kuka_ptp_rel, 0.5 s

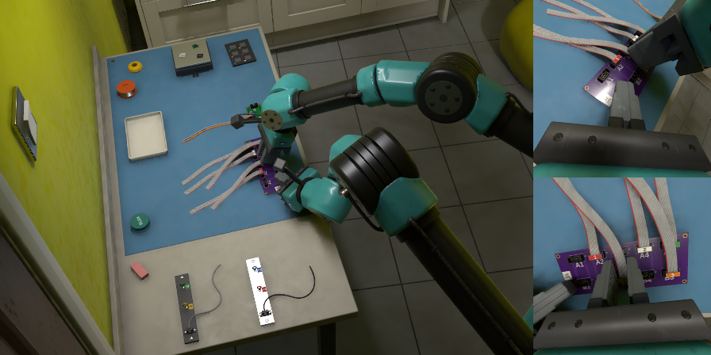R joints -14 69 56 -6 45 139, 832 -15 33, 19 31 -93, 85 -53 0, 16. L joints -18 61 98 24 -42 158, 754 19 27, 89 -16 -43, -10 -98 16, 0. Camera 83 719 1247, 45 -44 -78, -76 -64 -8

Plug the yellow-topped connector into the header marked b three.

R: PTP_REL {A1 -0.06, A2 -0.15, A3 0.09, A4 -0.07, A5 0.03, A6 0.11}
R: GRIP(31.1)
L: PTP_REL {A1 -0.08, A2 -0.27, A3 -0.09, A4 0.28, A5 0.31, A6 -0.26}
L: GRIP(0.4)
